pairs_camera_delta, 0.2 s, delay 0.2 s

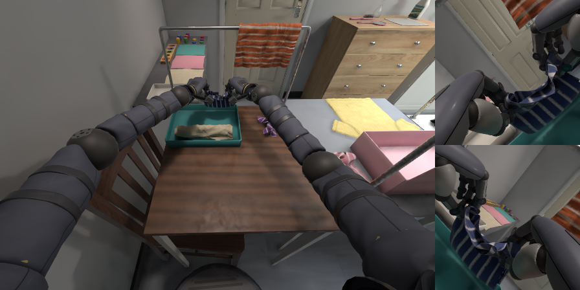R 55 -234 786, -26 17 95, -37 -93 7, 0, tips 16 42 123, 21 57 125, 4 57 125, -12 52 122, -28 54 110. L -56 -234 785, 18 15 97, -26 96 -10, 0, tips 16 -42 122, 21 -57 125, 4 -56 124, -12 -53 121, -27 -55 109. Base. Head -4 48. Camera 1346, 0 -67 -74

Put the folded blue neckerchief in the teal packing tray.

R: position x=-1 y=+4 z=+26 rotation rx=+1.8 ry=-0.7 rz=+0.6 grip=-1 thumb thumb_x=+1 thumb_y=+9 thumb_z=-4 index index_x=+0 index_y=-7 index_z=-2 middle middle_x=+0 middle_y=-3 middle_z=-1 ring ring_x=+0 ring_y=+1 ring_z=+0 little little_x=+0 little_y=+0 little_z=+0 | L: position x=+1 y=+4 z=+26 rotation rx=+2.3 ry=-0.3 rz=-1.0 thumb thumb_x=+0 thumb_y=-7 thumb_z=-3 index index_x=+0 index_y=+7 index_z=-3 middle middle_x=+0 middle_y=+2 middle_z=-1 ring ring_x=+0 ring_y=+0 ring_z=+0 little little_x=+0 little_y=+0 little_z=+0 | base forward=+0 left=+0 turn_left=+0.0
